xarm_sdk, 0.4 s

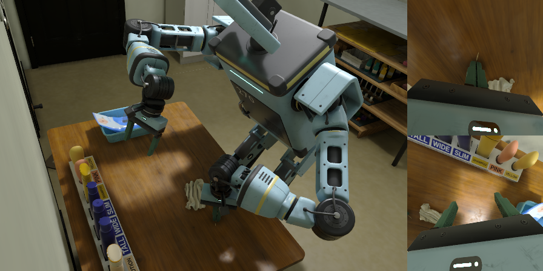R 545 -56 878, 33 -5 -94, 40 -90 18, 84. L 411 208 712, 0 0 -100, 72 -70 0, 1. Base. Camera 899 719 1598, -48 -61 -62, -82 57 7
right.set_servo_cartesian([544.9, -56.3, 878.0, 169.1, -15.9, 27.2])
right.set_gripper_position(651)
left.set_servo_cartesian([411.3, 207.9, 712.0, 180.0, -0.2, 45.7])
left.set_gripper_position(6)
base.move(0.0, 0.0, 0.0)

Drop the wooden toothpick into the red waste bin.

right.set_servo_cartesian([473.1, 27.6, 858.3, 173.8, -5.2, 43.7])
left.set_servo_cartesian([411.2, 209.3, 732.0, 180.1, -0.2, 47.3])
left.set_gripper_position(0)
base.move(-0.1, 0.2, 0.0)
